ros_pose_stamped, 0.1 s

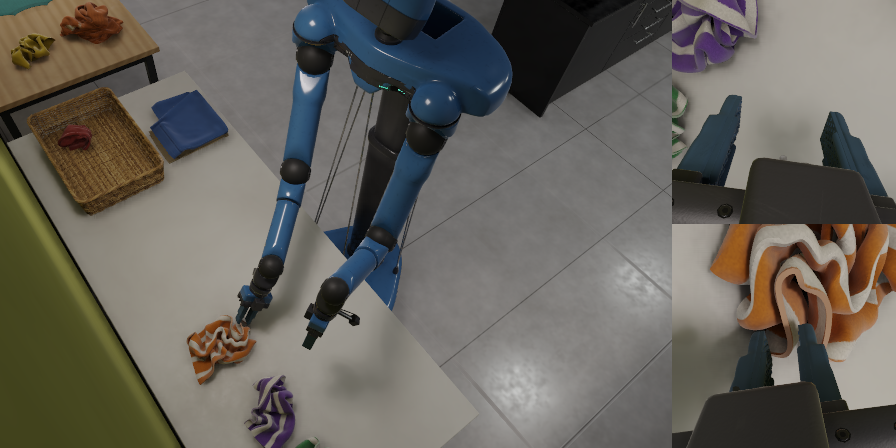R 653 60 849, 57 1 -82, 71 -52 48, 23. L 587 298 1011, 27 -5 -96, -90 -36 -23, 64. Base. Camera 1088 695 2554, -45 -33 -83, -68 73 8
right_pose: {position: {x: 0.6528, y: 0.0598, z: 0.8489}, orientation: {x: 0.831, y: 0.471, z: 0.261, w: 0.143}}
right_gripper: {position: 0.0235}
left_pose: {position: {x: 0.5875, y: 0.2982, z: 1.0106}, orientation: {x: -0.814, y: 0.565, z: -0.125, w: 0.057}}
left_gripper: {position: 0.0641}
base: {forward: 0.0000, left: 0.0000, turn_left: 0.000}

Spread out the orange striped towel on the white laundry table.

right_pose: {position: {x: 0.6601, y: 0.0584, z: 0.8392}, orientation: {x: 0.830, y: 0.471, z: 0.261, w: 0.143}}
left_pose: {position: {x: 0.5874, y: 0.2982, z: 1.0106}, orientation: {x: -0.814, y: 0.565, z: -0.125, w: 0.057}}
base: {forward: 0.0000, left: -0.0001, turn_left: 0.000}
